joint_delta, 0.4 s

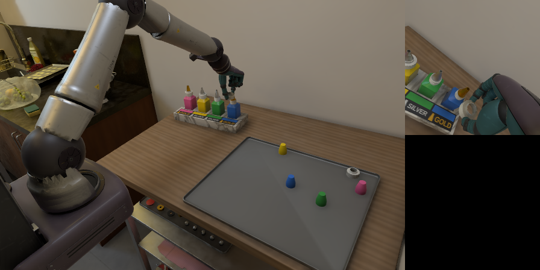R joints -5 49 -5 72 11 21 -9, 738 38 163, 0 0 -100, 100 4 0, 17, tips 15 25 124, 15 69 125, 6 45 62, -10 43 56, -22 41 51. Torso joints 771. Base. Camera -98 -552 627, 63 57 -53, 62 -78 -11

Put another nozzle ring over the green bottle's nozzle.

R390566429363485577615485t501515496i502485496m500500500r500500500l500500500 B500500500
